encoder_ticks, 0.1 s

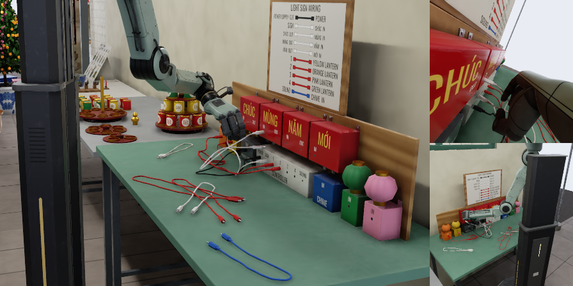R joints -64 16 63 -50 -109 135, 421 281 102, 36 -20 -91, 30 -90 31, 10, tips 22 36 128, 24 77 131, 8 52 90, -13 48 80. Torso joints 834. Base. Camera 313 -1598 546, 1 97 -23, 100 -1 2
1315,2229,2770,1482,810,3586,10,22,36,128,24,77,131,8,52,90,-13,48,80,834,0,0,2048

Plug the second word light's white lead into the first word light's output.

1320,2228,2752,1485,827,3598,10,22,36,128,23,77,130,8,52,90,-13,49,80,834,0,0,2048
